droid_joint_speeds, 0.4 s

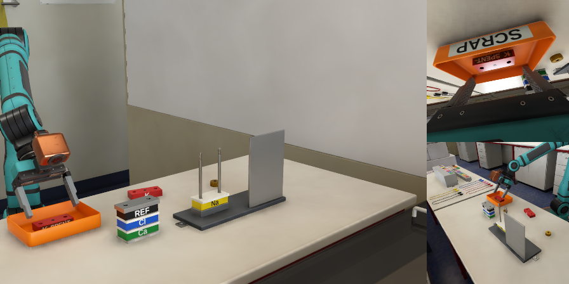R joints 41 -14 124 24 33 -36, 525 -335 55, 60 -23 -77, 35 94 0, 104. Camera 1418 -1216 521, -45 85 -25, 88 47 0

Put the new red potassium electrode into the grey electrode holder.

[-0.45, -0.20, -0.05, -0.68, 0.08, 1.05, 0.06]
